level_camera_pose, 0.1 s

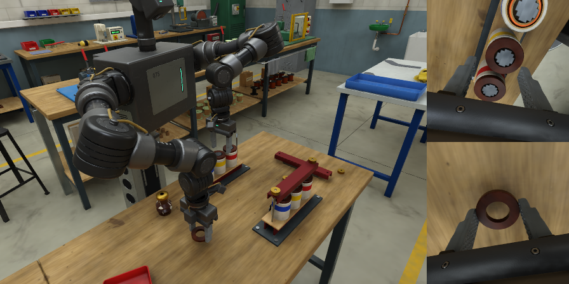R -61 653 580, 0 100 0, 76 0 -65, 57. L 14 537 899, 0 100 1, -79 0 61, 60. Base. Camera 695, -2 49 87, 100 3 0
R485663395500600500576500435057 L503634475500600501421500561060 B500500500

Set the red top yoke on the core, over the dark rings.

R485653405500600500576500435043 L517632477500600501409500542060
